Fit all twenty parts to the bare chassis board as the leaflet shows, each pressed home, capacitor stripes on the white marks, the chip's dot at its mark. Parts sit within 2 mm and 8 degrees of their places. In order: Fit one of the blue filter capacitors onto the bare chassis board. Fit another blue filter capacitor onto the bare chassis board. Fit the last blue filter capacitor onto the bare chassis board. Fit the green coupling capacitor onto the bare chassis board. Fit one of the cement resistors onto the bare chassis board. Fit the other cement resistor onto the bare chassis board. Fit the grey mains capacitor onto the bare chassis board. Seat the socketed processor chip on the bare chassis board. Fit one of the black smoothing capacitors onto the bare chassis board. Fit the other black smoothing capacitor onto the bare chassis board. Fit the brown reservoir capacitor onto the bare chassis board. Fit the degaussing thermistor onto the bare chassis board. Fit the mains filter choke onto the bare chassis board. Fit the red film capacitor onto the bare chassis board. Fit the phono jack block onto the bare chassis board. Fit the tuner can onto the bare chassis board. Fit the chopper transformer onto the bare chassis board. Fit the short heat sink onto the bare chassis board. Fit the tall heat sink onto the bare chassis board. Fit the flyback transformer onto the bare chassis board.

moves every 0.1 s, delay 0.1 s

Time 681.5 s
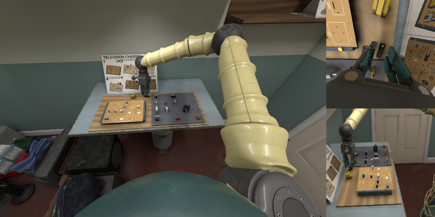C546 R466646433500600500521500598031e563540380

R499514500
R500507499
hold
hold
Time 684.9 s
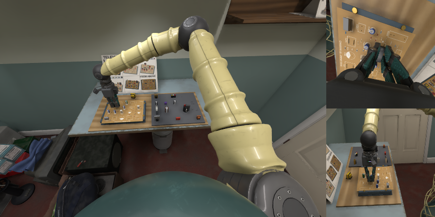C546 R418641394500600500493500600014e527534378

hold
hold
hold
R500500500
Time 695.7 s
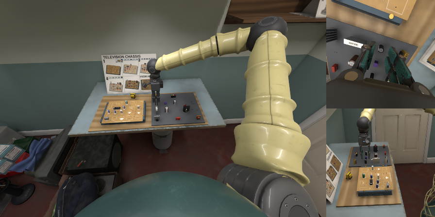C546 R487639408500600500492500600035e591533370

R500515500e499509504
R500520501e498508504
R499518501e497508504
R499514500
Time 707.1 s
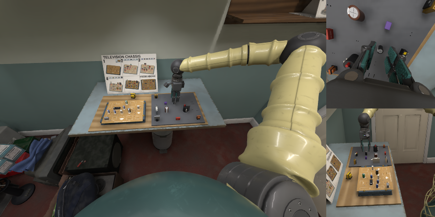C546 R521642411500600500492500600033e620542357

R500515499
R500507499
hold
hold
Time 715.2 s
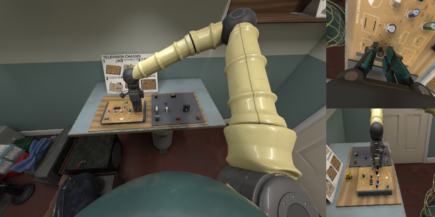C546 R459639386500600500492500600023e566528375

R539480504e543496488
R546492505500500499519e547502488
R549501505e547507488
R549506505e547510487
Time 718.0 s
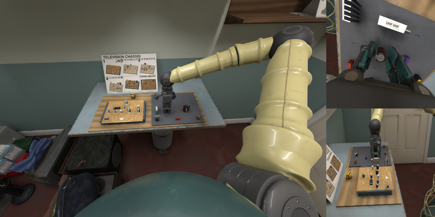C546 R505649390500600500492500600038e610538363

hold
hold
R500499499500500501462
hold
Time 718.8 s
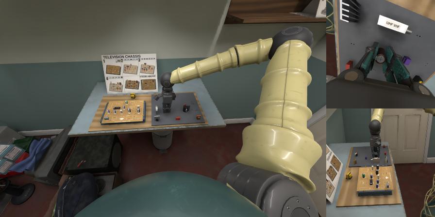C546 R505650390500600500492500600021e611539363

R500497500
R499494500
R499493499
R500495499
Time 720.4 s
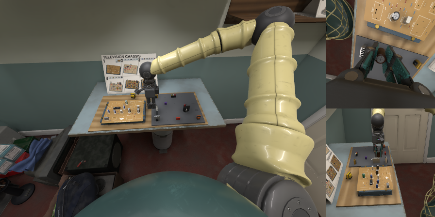C546 R478633384501600500492500600021e590527368

R448498486e450495511
R448498486e449495508
R447498487e449495506
R448500487e449498505
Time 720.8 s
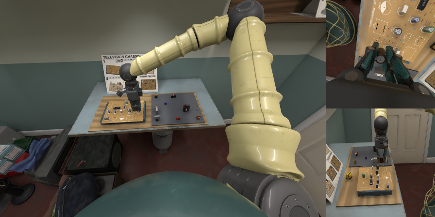C546 R453632378501600500492500600021e561523374

R450503487e450501504
R457513489e455506504
R467520492e464512505
R482521496
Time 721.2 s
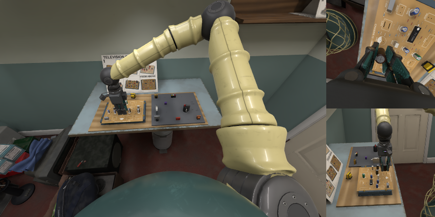C546 R436635374501600500492500600021e545524375

R495517499
R501509500
hold
R500500501
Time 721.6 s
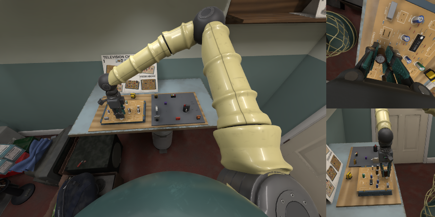C546 R432641373500600500492500600021e539528376

hold
R500500500
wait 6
R499502500
R499505500
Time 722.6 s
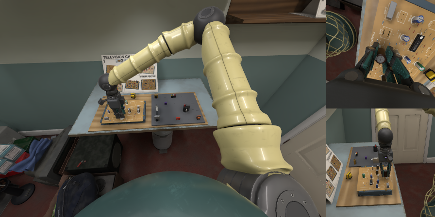C546 R433641373500600500492500600021e539528376

R499506499
R500505499
R500505500
R500505500
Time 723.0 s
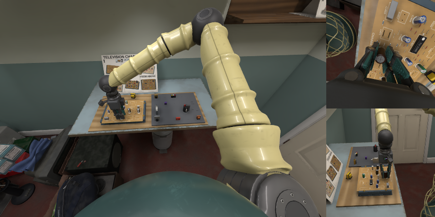C546 R432644373500600500492500600021e538528377

hold
hold
R500505500
R500508500
R500511500
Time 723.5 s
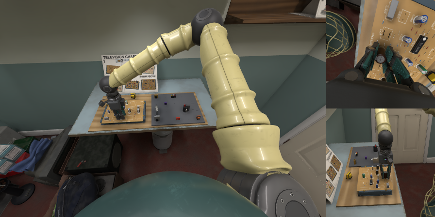C546 R432644373500600500492500600021e538529377

R500512500
R500512500
hold
R500507500e500506502
R500503500
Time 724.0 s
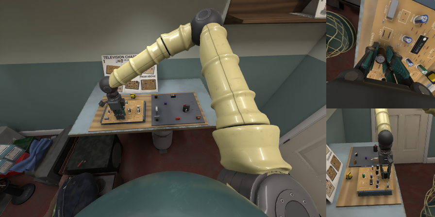C546 R432645373500600500492500600021e537529377

R500500500
R500497500
hold
hold
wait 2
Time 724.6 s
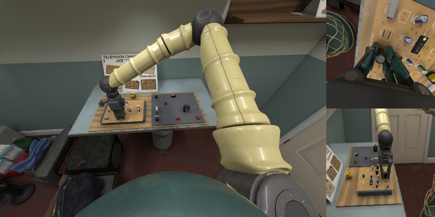C546 R432645373500600500492500600021e538529377

R500498500
hold
hold
R500498500500501500515
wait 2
R500500499
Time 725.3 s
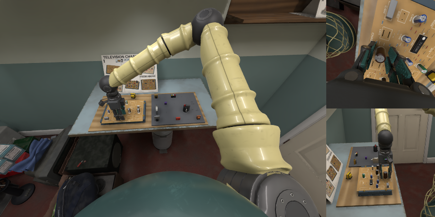C546 R432644373500600500493500600036e538529377

hold
hold
R500493500
R500486500
R500481499e507494498
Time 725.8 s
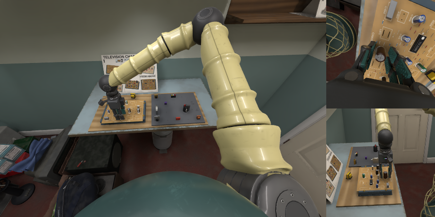C546 R432642373500600500493500600036e539528376

R501479500
R509476505
R519474509
R531481515e536494497
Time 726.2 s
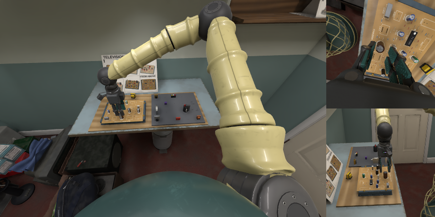C546 R435632374500600500493500600036e543524375

R540492521500499500496e543502499
R544502524e544507500
R545506523e543508499
R544507522e541508497
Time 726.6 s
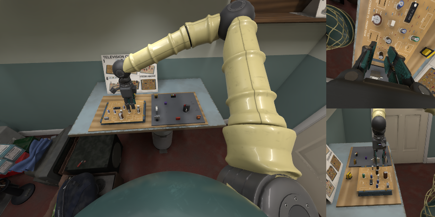C546 R452630383499600500492500600032e560524374

R544508523e540509496
R544508524e540510495
R545508524e539511494
R544507523e538511492
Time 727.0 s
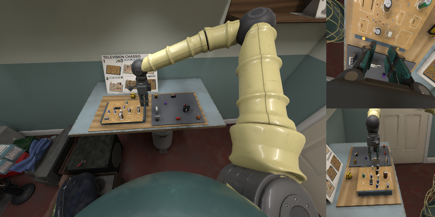C546 R472633393499600500492500600032e579528372

R544507522e537511491
R544507523e535513491
R544508523e534512490
R539510520e529512491
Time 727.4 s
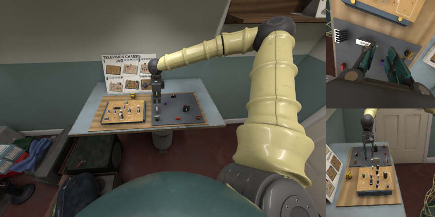C546 R494637404499600500492500600032e599534367

R532510517e522511493
R520511511e512509497
R509511505
R502507500
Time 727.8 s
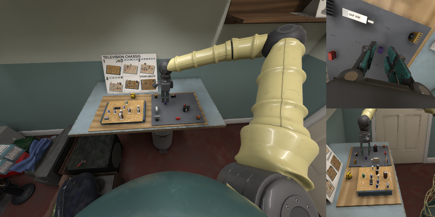C546 R504642409500600500492500600032e606539365

hold
hold
R499500500
hold
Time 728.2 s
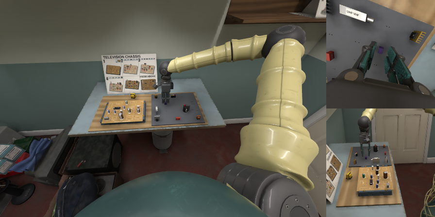C546 R504643409500600500492500600032e606539365

hold
R500499499
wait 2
R499508500500500500496
R500516499
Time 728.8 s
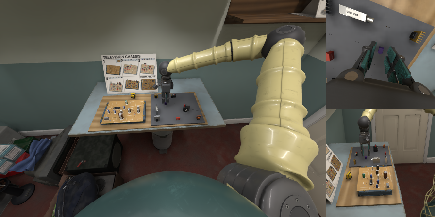C546 R504643409500600500492500600032e606539365

R500517499
R499512500
hold
R500501499
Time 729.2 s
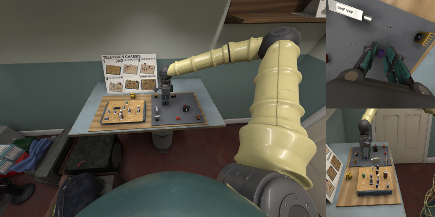C546 R504649409500600500492500600028e604540367

R500499499500500500472
R500500500
hold
hold
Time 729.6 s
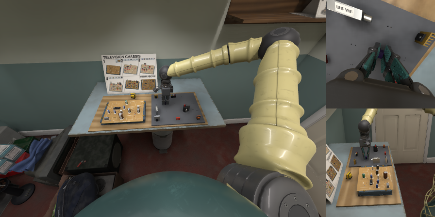C546 R504649409500600500492500600013e604540367

hold
R500499499
R500497500
R499494500
R499492499e502500499
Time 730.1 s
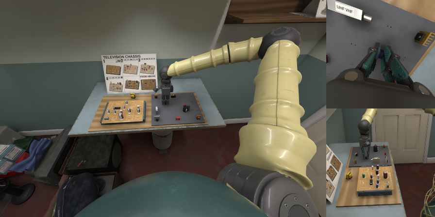C546 R504649409500600500492500600013e604540367

hold
R500498500
hold
hold
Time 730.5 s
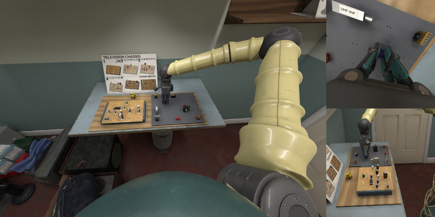C546 R504647409500600500492500600013e605540366

R497488498
R493476497
R480470493e489486500
R466472488e477484505
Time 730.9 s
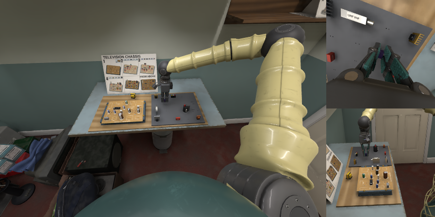C546 R500639408499600500492500600013e603536366

R455481485e466485510
R450490483e459487513
R449497482e456490513
R449499481e455492512
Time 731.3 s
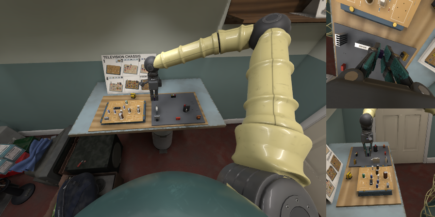C546 R482633402500600500492500600013e591531369

R449499482e455494510
R449498482e454494509
R449499482e453496508
R449499482e452496506
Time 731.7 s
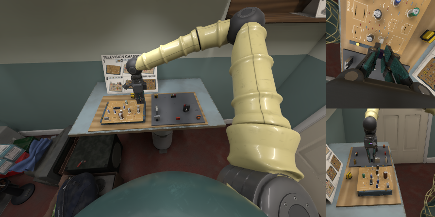C546 R460633394500600500492500600013e571528374

R449499482e452498504
R449499482e452499502
R449499482e452500501
R449498482e452501499
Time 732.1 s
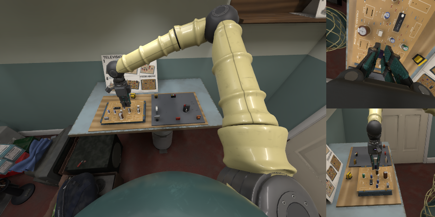C546 R438633387500600500492500600013e550526376

R450499482e452502497
R451501483e453504496
R456507485e457507497
R464514487e464510498
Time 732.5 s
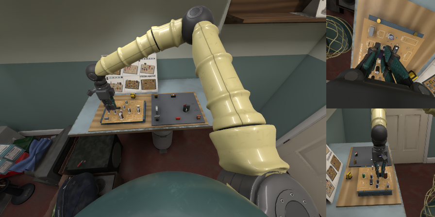C546 R414634379500600500492500600013e524528375

R479517493
R493515498
R500508500
R501503500500501500500
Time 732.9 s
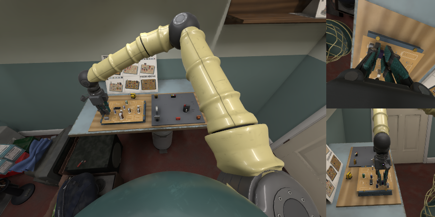C546 R408640377500600500492500600013e518531375

R500500500
hold
hold
hold
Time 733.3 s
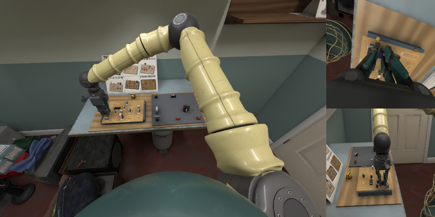C546 R408640377500600500493500600013e518531375

hold
R501500500
hold
hold
hold
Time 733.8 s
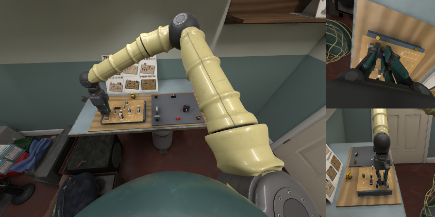C546 R409640377500600500493500600013e518531375

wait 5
R499505500
R499510501
R499510501
R500506500
R500504499
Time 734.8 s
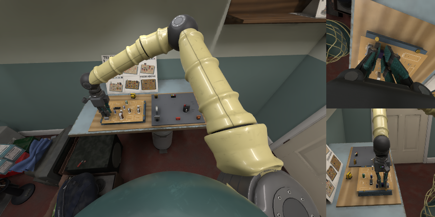C546 R408643378500600500493500600013e517533375

R500506499e500507502
R500507500e500507502
R500507500499499500500
hold
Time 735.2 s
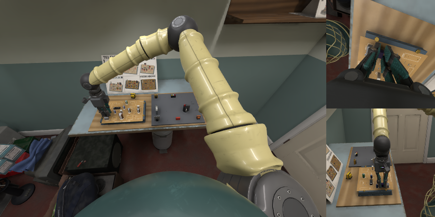C546 R408643378500600500493500600013e517534376

hold
R500504499
R500501499
hold
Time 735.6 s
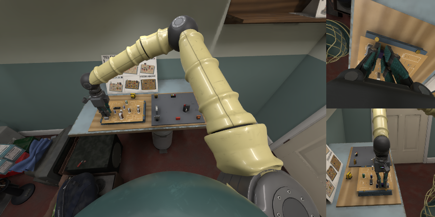C546 R408643378500600500492500600013e517533375

R500501498
R501501499
R501501500
R501500501
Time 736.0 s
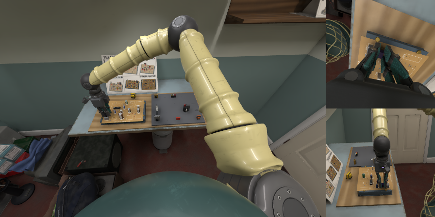C546 R409643377500600500492500600013e518533375

hold
R500500501
R499500502
R499500501
hold
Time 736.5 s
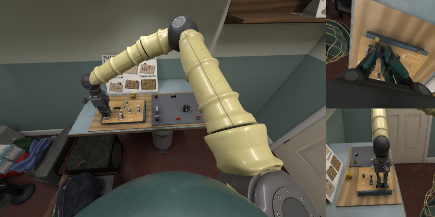C546 R408643378500600499492501600013e517534376

R499500500
R499500499
hold
R501500499
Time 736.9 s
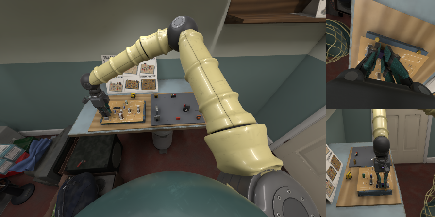C546 R408643377500600500492500600013e517533375

R501501500
R500503501
hold
hold
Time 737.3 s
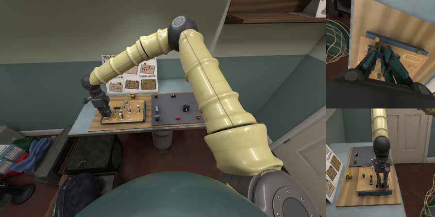C546 R408644378500600500492500600013e517534376

R500505500
R500508500
R500511500
R500513500
hold
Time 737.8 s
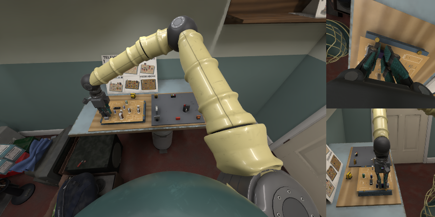C546 R408644378500600500492500600013e516534376

R500512500
R500508500e500506502
R500503500e501504502
R500500500
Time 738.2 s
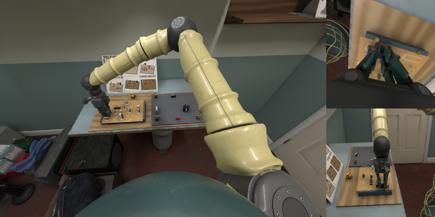C546 R408644378500600500492500600013e517534376

R500497500
hold
hold
hold
R500498500
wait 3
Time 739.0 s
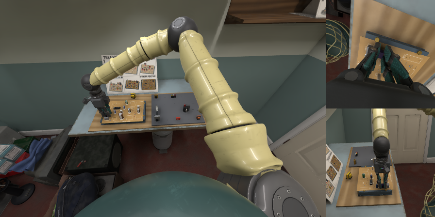C546 R408644377500600500492500600013e517534376

hold
hold
R500498500500500500510
R500498500500500500504
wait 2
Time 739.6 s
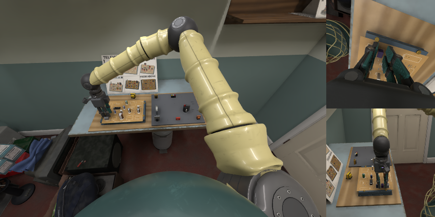C546 R408644378500600500492500600017e517534376

hold
hold
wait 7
R499498499
R499497499
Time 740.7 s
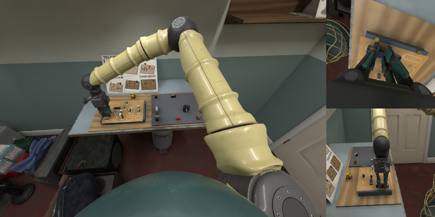C546 R408644378500600500492500600017e517534376

R500496500
R500495500
R500492500
R500489500
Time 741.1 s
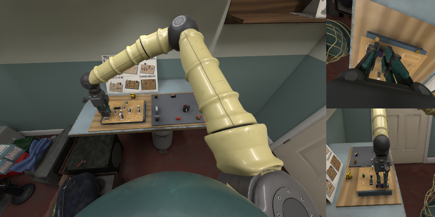C546 R408642377500600500492500600017e517533375

R503485500
R520479499e523487500
R538476499500500500520e540483501
R550482500e549485501
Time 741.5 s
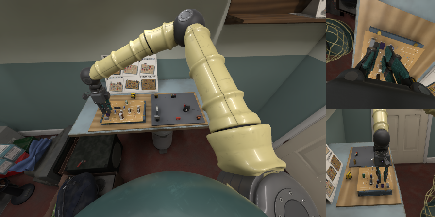C546 R414635377500600500492500600017e522529375

R554493499e550490501
R554501499500500499500e550494501
R554503500e550495499
R555503499e551498498
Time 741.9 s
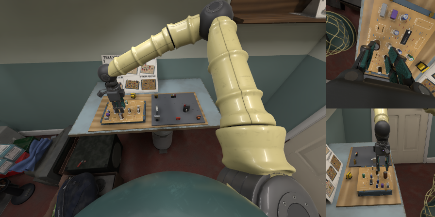C546 R437632377499600500492499600037e544524375

R555503499e552500496
R554503499e552501494
R554503500e552502492
R554502500e553503490
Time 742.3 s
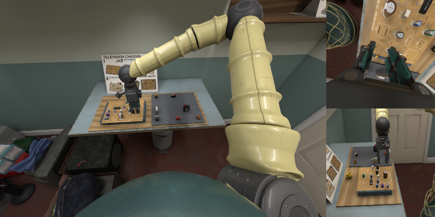C546 R460633377499600500492500600037e566523373

R555503499e554506488
R555503499e554508485
R554503499e555510483
R554503499e555512481
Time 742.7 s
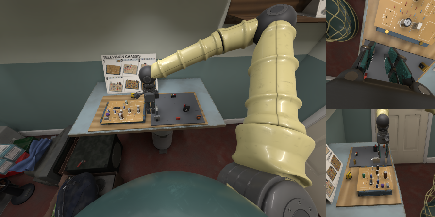C546 R483634376499600500492500600037e590526367

R555503500e555515478
R554503500e556518475
R554503499e556522472
R555503499e555527469
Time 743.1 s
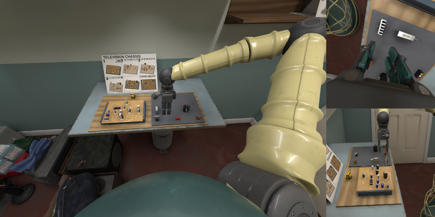C546 R507635376499600500492500600037e615533358

R555503500e554531466
R554503500e553536463
R554502500
R552502500
